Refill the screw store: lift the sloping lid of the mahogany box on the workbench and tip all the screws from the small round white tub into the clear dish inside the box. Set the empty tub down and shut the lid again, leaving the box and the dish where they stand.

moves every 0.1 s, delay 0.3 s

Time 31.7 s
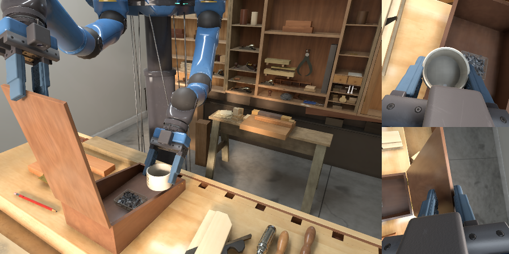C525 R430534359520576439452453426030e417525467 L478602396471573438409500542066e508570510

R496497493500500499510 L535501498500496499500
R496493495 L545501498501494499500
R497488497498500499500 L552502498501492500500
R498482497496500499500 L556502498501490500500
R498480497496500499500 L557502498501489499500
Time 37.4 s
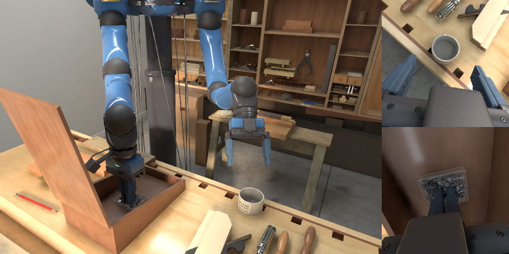C525 R457619395502600493585495447007e437550476 L540599409501576435400500498094e529582521

R498508500501500500506
R498508502
R499508504
R499508503
R499507501
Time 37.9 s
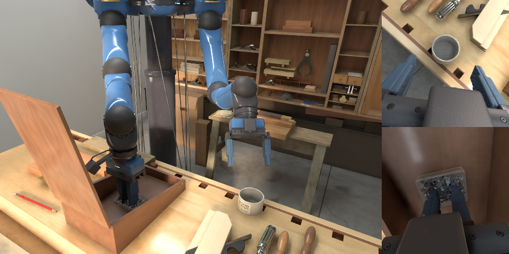C525 R457619395502600493585494447023e437550476 L540599408501576435400500498094e529582520

hold
R499507501
hold
hold
hold
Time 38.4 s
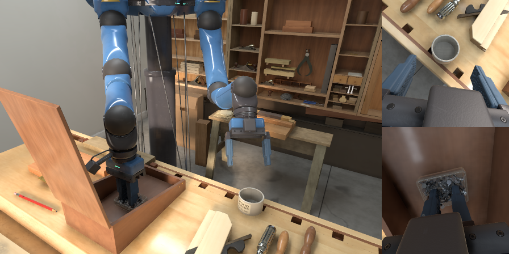C525 R457619395502600493585494447023e437550476 L540599409501576435400500498094e529582520

hold
hold
hold
hold
hold
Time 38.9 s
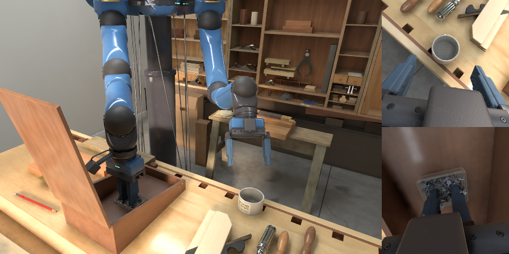C525 R457619395502600493585494447023e437550476 L540599409501576435400500498094e529582520

hold
R499501501
R499495501501500500518
R498490500
R497485499500500500540
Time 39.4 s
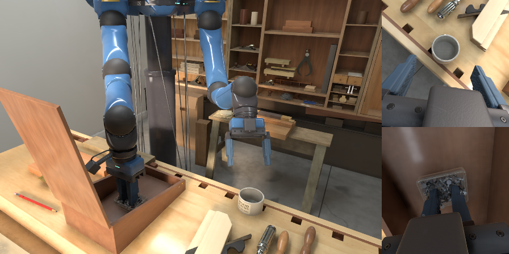C525 R457619395502600493585495447023e437551476 L540599408501576435400500498094e529582520

R497484499500500500540
R496486499500500500528
R497491499
hold
hold
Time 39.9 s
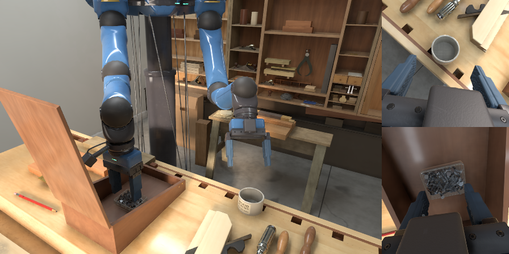C525 R456612395502600493585495447075e436552476 L540599408501576435400500498094e529582520

R500499500500503500500
R500498500500506500500
R500497501500509500500
R500497501500512499500
R500496500500515499500
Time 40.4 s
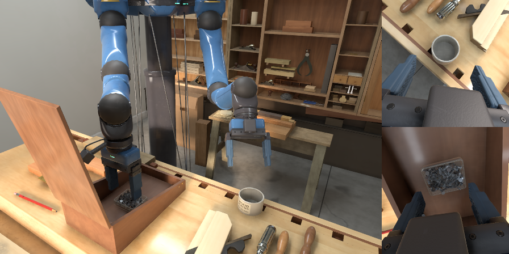C525 R455611394502600493582495443075e436551476 L540600408501576436400500498094e529582520

R499495500501519499500
R499494500501522498500
R499494501500524498500
R499494501500523499500
R499494501500520499500
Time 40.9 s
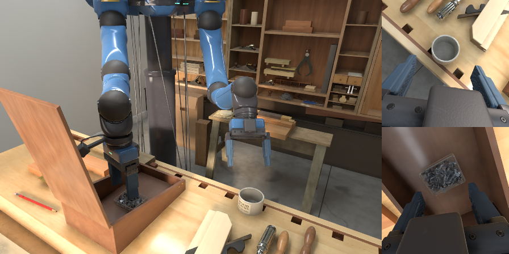C525 R455609394502600494560494420075e435551476 L540600408501576436400500498094e529582520

R499495500500517499500
R499497500501513499500
R500497500501509499500
R500497501500507499500
hold
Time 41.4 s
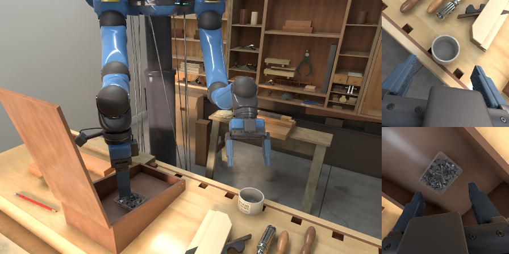C525 R455606395502600493528493404075e435552476 L540600408501576436400500498094e529582520

hold
R500500500
hold
hold
R498493498499501500497
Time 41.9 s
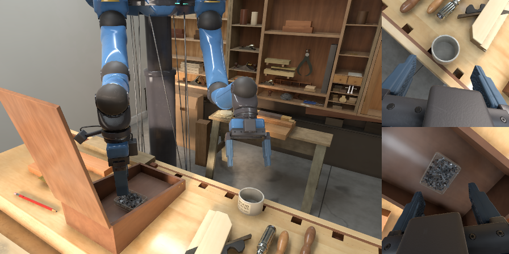C525 R455606395502600493522493403075e435552476 L540600408501576436400500498094e529582520

R497484496498503499500
R495473494496504497500
R494465491495505496497
R491455488494507496500
R489447485493509495497
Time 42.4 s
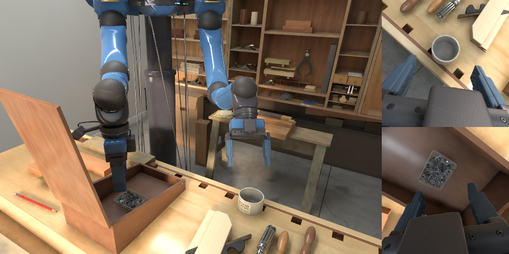C525 R454599393504599490518489402072e434552476 L540600408501576436400500498094e529582520

R489443483492510493500
R489442482491510493497
R487442482491510493500
R486443481490510492497
R485443479489511491500
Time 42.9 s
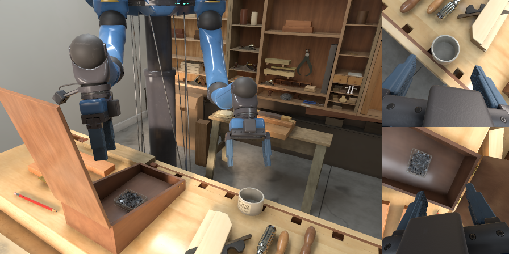C525 R448571384511596474500474403063e430545473 L540600408501576436400500498094e529582520

R485444477489512490497
R482445475488512489500
R481447473487513488497
R481454474487512488500
R482462475488511489497
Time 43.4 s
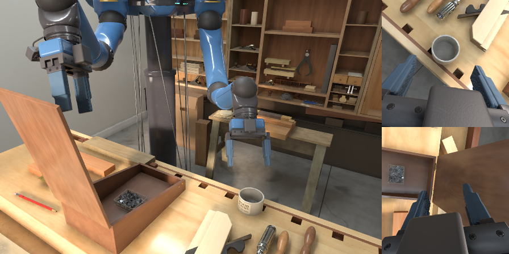C525 R439540372519586452474457413057e423532468 L540600408501576435400500498094e529582520

R482475475491508492500
R483487475495504495500
R487496479
R490500484499500500500
R495501492
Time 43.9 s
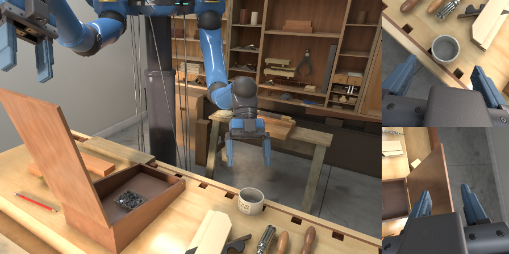C525 R429522358523572434452450428051e416519467 L540600408501576435400500498094e529582520

hold
hold
hold
R500500500
R500503501
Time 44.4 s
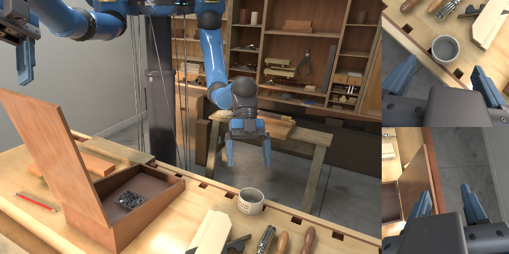C525 R426522354523571433452449429051e414511467 L540600408501576436400500498094e529582520

R501509502502500500500
R501515503503500501500
R502517504504500501500
R502518504504500501500
R502516503504500501500
R502513505503500501497
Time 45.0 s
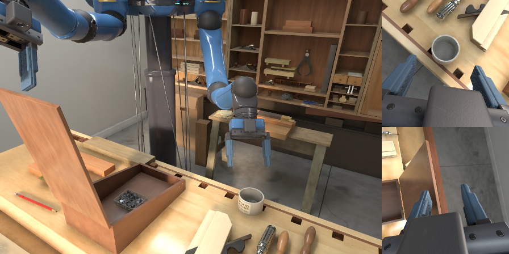C525 R427527355523573436452451427051e415514467 L540600408501576436400500498094e529582520

R504506507501501501500
R505503509500501501500
R506500510499500501500
R508499513499500501497
R511498518498500502500
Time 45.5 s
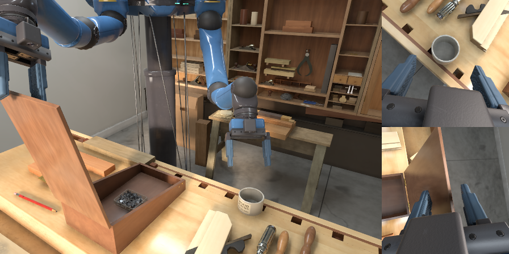C525 R429534357521577439452454425051e416521467 L540600408501576436400500498094e529582520

R516498526498501504497
R521500535497501505500
R526503541496501505497
R528506544496502506500
R528510545496502506497
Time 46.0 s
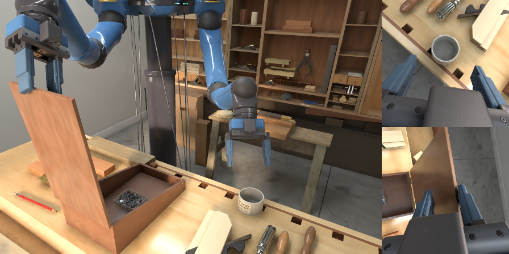C525 R435533368517575436454449427043e422539470 L540600408501576436400500498094e529582520

R527514544496502506500
R526518543496502506497
R525522541496502506500
R524527539496502506497
R523532537496502506500
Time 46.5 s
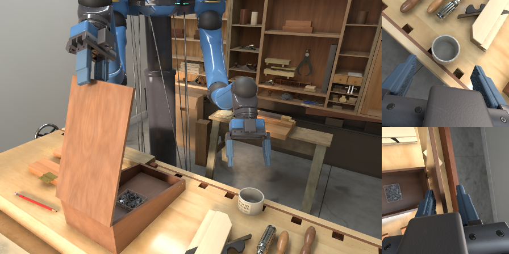C525 R450539392506571430458438434034e436563482 L540600408501576436400500498094e529582520

R521536534496502505500
R520539531496502505500
R518541528496502505500
R515544525496502505500
R513547522496502505500
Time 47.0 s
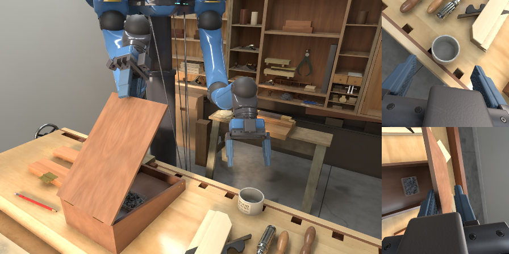C525 R462556412497565424462429441031e444583503 L540600408501576436400500498094e529582520

R511549518495503505500
R509549515495503505500
R507548512496502505500
R505543509497502504500
R503538506497502504500
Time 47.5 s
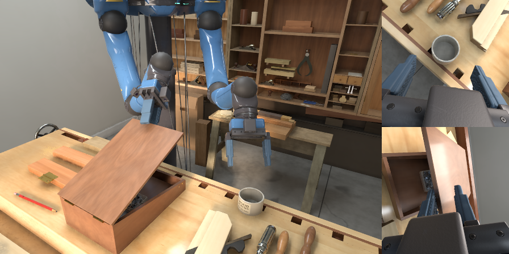C525 R470581424487558419467421449031e440597525 L540600408501576436400500498094e529582520

R502531503497501503500
R500523502497501502500
R500517502497501502500
R500516502498501503500
R500512501499501502500
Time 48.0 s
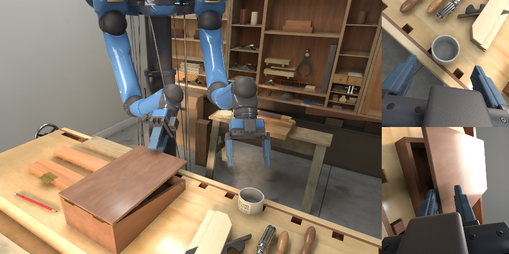C525 R472602427480551416471415455031e436602534 L540600408501576436400500498094e529582520

R500508501
R500506501
R500505500
R500504500
R500504500
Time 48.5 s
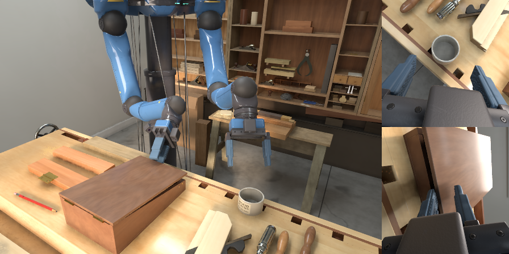C525 R472609428477548416473413458031e435602536 L540600408501576436400500498094e529582520

R500504500
R500504501
R501503502
R502501505
R505495509500500500506
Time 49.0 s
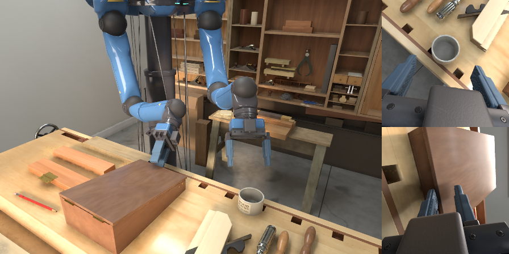C525 R472612428477548416473414458031e435603536 L540600408501576436400500498094e529582520

R507486512
R508476513500500500522
R508467512
R507468510500500500520
R505475507
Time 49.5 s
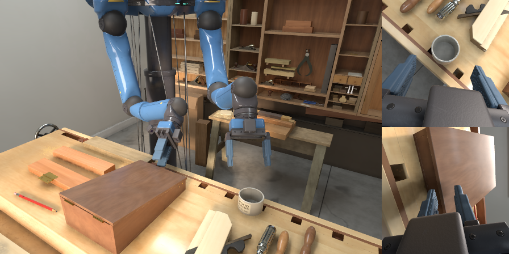C525 R475609432477548416473413458033e436603537 L540600408501576436400500498094e529582520

R503485504
R501494502
hold
hold
L500499499501498501500
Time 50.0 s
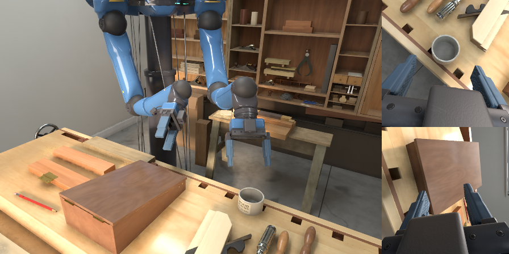C525 R478596436477548416473414458060e439602536 L540600408501576436400500498094e529582520

L501499498501496503500
L502499497501493506500
L503500496501490508500
L504499495501486510500
L505499494501483512500
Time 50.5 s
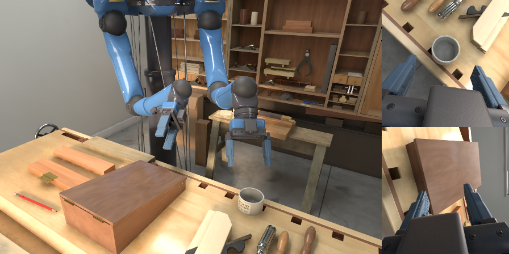C525 R478596436477548416473413458060e439602536 L541600407501577437400495492094e530581519

L506498493502481515500
L507498491503478517500
R500499500 L508499490503474519500
L508499489503471521500
L508498488503469523500
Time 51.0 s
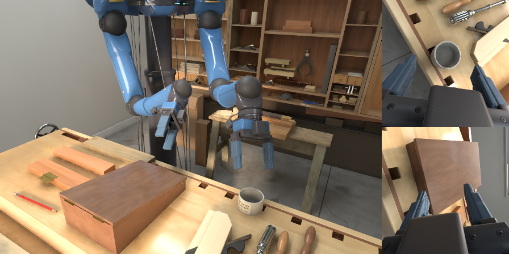C525 R478596436477548416473413458060e439602536 L544599403502580441413472459094e531575514

L509497488503468524500
L509498488503469523500
L508498489503470522500
L507498490503473520500
L506498491503476518500
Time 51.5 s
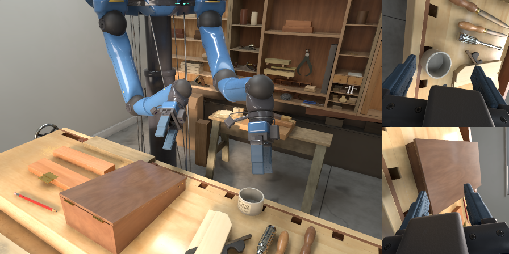C525 R478596436477548416473414458060e439601536 L548599397500585447467450420094e535563505

L505498492502479515500
L505498493501482513500
L504499494501486511500
L503498496501489509500
L502498497501492506500
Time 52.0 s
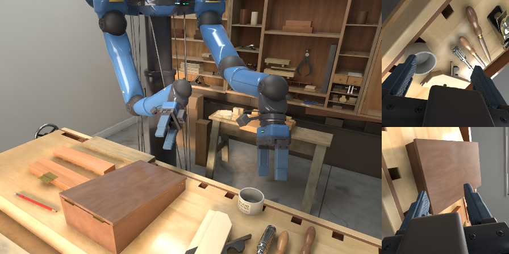C525 R478596436477548416473413458060e439601536 L551598392495586450521452415094e538549499

L501499498501494504500
hold
hold
hold
hold
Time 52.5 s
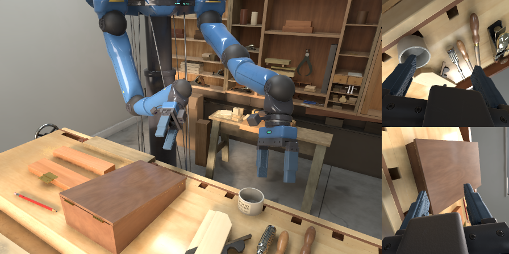C525 R478596436477548416473413458060e439601536 L552598390492587451538457418094e540540497

hold
hold
hold
hold
hold
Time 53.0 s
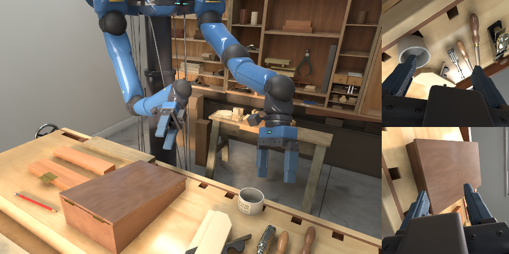C525 R478596436477548416473414458060e439601536 L552598390492587451538457418094e540541497

hold
hold
hold
hold
hold
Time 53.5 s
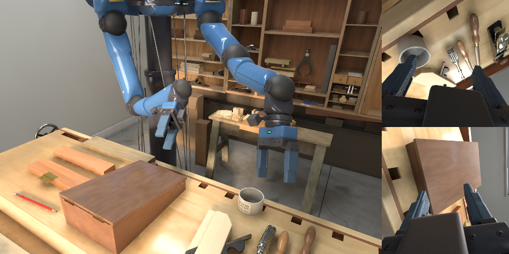C525 R478596436477548416473414458060e439601536 L552598390492587451538457418094e540541497

done
